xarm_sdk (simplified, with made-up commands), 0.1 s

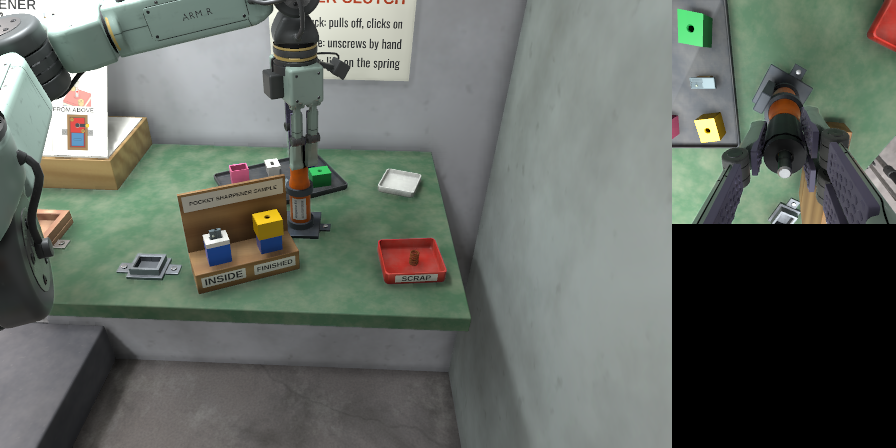R 724 50 910, 0 0 -100, -50 -86 0, 29. Base. Camera 130 -399 1290, 69 44 -58, 54 -84 1
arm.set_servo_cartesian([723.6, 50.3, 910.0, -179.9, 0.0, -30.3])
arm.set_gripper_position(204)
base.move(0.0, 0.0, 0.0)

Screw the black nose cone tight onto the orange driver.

arm.set_servo_cartesian([722.7, 49.4, 910.1, -179.9, 0.0, -29.8])
arm.set_gripper_position(276)
base.move(0.1, 0.0, 0.0)
